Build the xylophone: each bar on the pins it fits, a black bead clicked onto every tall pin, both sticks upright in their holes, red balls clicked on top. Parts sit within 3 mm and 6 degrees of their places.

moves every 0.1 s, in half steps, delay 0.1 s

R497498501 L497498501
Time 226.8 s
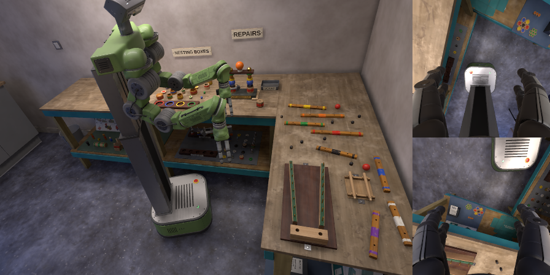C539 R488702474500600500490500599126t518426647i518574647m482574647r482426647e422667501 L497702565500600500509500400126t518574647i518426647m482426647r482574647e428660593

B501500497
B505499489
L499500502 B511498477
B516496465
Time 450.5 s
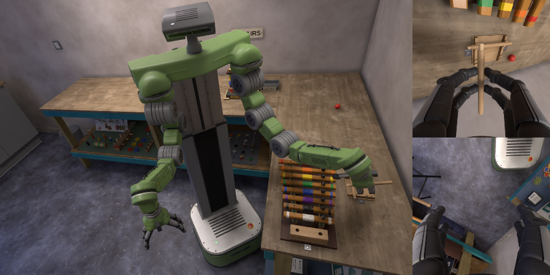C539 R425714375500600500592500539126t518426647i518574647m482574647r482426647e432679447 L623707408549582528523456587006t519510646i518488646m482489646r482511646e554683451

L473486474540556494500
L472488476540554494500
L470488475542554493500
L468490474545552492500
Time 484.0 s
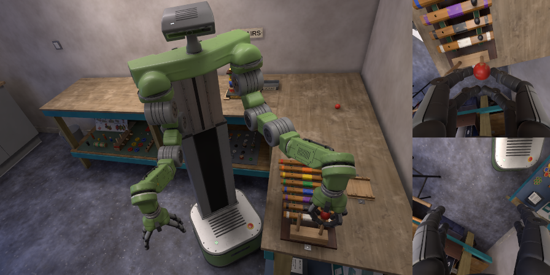C539 R425714375500600500592500539126t518426647i518574647m482574647r482426647e431679447 L568695367500600501586500448027t519522647i518480646m482492642r482508643e545654438

L501504503t500501500i500499500m500499500r500501500
L500504504t500501500i500499500m500498500r500502500
Lt500502500i500499500m500497500r500503500
Lt500502500i500498500m500497500r500503500
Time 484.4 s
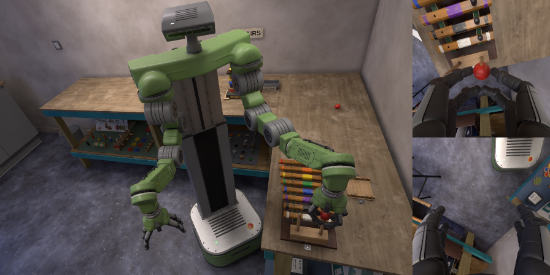C539 R425714375500600500592500539126t518426647i518574647m482574647r482426647e431679447 L568696367500600501586500448030t519524647i518478647m482492642r482508643e545654438

L499498502t500505500i500495500m500491502r500509502
Lt500506500i500494500m500485503r500515503
Lt500503500m500485503r500515503
Lm500489502r500511502
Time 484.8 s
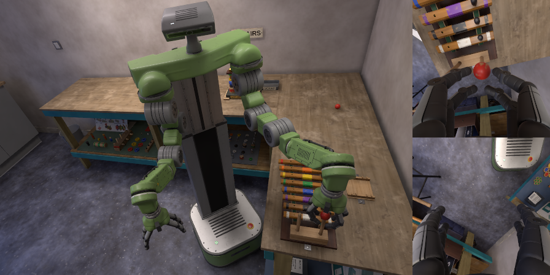C539 R425714375500600500592500539126t518426647i518574647m482574647r482426647e431679447 L568696367500600501586500448039t519529647i518473647m482483644r482517644e545654438

hold
Lm500497501r500503501
L502512505
L502534508
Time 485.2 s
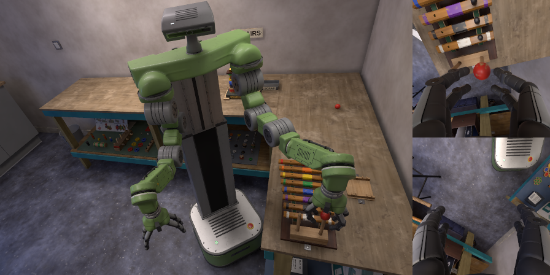C539 R425714375500600500592500539126t518426647i518574647m482574647r482426647e431679447 L568696367500600501586500448042t519529647i518471647m482472646r482528646e545654438

L505556512r500501500
L507570513
L506566510
L503548506
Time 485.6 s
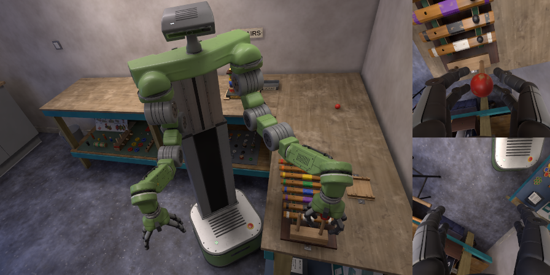C539 R425714375500600500592500539126t518426647i518574647m482574647r482426647e431679447 L569707369500600501586500448042t519529647i518471647m482471647r482529647e545662440

L502532505
L500526504
L500528504
L499530502
